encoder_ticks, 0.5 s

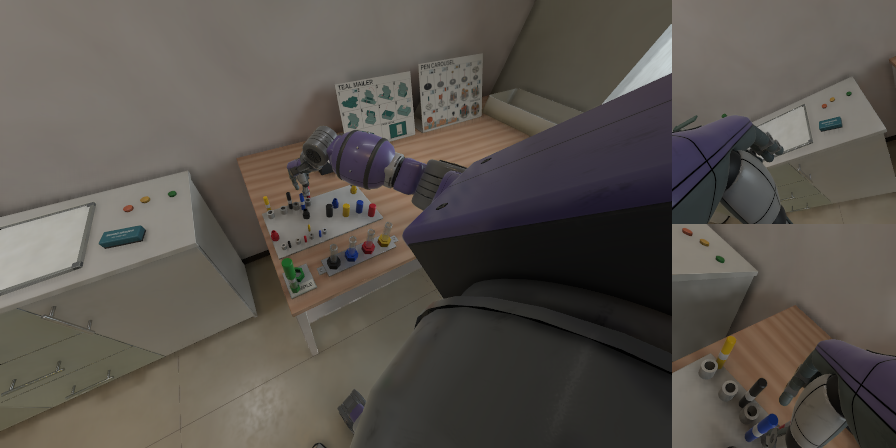R joints 54 50 -37 80 45 -56 23, 574 -364 92, -1 0 -100, 100 -8 -1, 16, tips 15 25 125, 15 69 126, 7 44 74, -10 40 66. L joints 96 60 -38 117 73 -106 44, 447 264 445, 0 0 -100, -100 0 0, 96, tips 15 12 123, 21 -106 124, 4 -106 125, -13 -107 122. Torso joints 496. Base. Head -45 50. Camera 104 -54 577, 45 -45 -77, -71 -71 0
2657,2613,1625,2954,2559,1409,2306,16,15,25,125,15,69,126,7,44,74,-10,40,66,3140,2732,1612,3380,2884,840,2552,96,15,12,123,21,-106,124,4,-106,125,-13,-107,122,496,0,0,2048,1536,2617

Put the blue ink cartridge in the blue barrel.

2645,2605,1624,2947,2535,1427,2320,13,15,27,125,15,67,126,7,44,74,-10,40,66,3140,2732,1613,3380,2884,840,2552,96,15,12,123,21,-106,124,4,-106,125,-13,-107,122,496,0,0,2048,1536,2617
